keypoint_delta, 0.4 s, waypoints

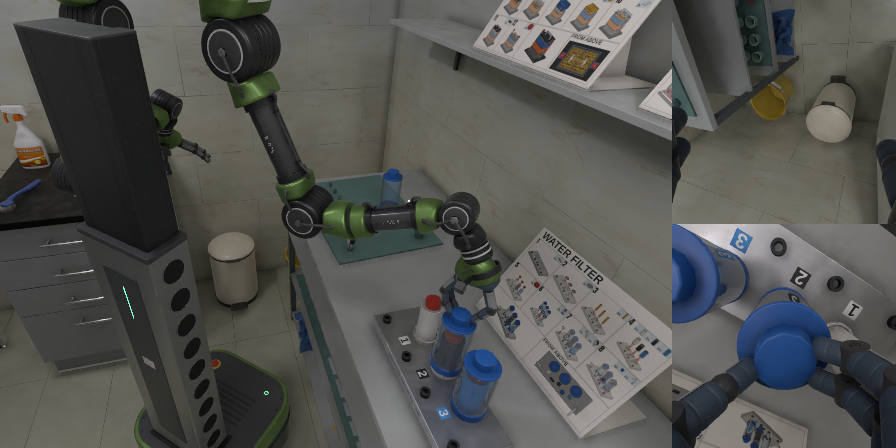R 305 657 645, -5 100 -1, -78 -3 62, 34, tips 0 -26 145, 12 27 146, -12 23 146. L -493 646 1302, 34 90 27, -93 37 -7, 126, tips 0 75 145, 12 -74 147, -12 -74 147. Base. Camera 883, 2 56 83, 100 -4 0

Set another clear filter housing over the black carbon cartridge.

R500504502488500509512500491t500517494i500481494m500489497 L499501500503500499501497503 B500500500
